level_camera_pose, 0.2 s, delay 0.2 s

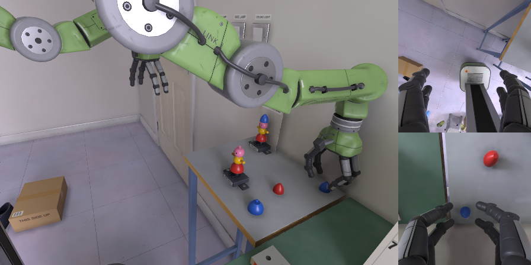R 349 371 469, 0 100 0, -48 0 88, 42, tips 18 -29 147, 18 29 147, -18 28 147, -18 -28 147. L -175 215 768, 0 100 0, 74 0 -68, 126, tips 18 74 147, 18 -74 147, -18 -74 147, -18 74 147. Base. Camera 1243, 1 46 89, 100 -2 0
R587593367500600500452500588042t500500500i500500500m500500500r500500500 L456554442500600500574500432126t500500500i500500500m500500500r500500500 B500500500

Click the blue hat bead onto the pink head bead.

R587600368500600500452500588042
